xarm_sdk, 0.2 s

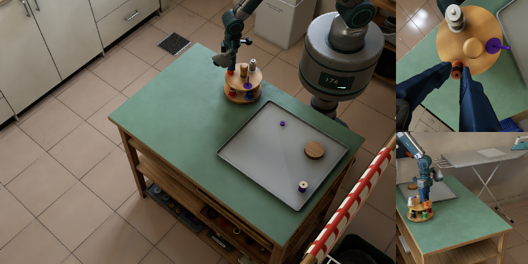R 279 -462 974, 0 0 -100, 98 21 0, 23. Base. Camera 1568 -211 2331, -55 -18 -81, -26 96 -4
arm.set_servo_cartesian([279.2, -461.8, 974.0, -179.9, -0.3, 101.9])
arm.set_gripper_position(219)
base.move(0.0, 0.0, 0.0)

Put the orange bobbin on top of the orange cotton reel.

arm.set_servo_cartesian([279.2, -461.6, 973.7, -179.9, -0.2, 101.9])
arm.set_gripper_position(319)
base.move(0.1, 0.0, 0.0)
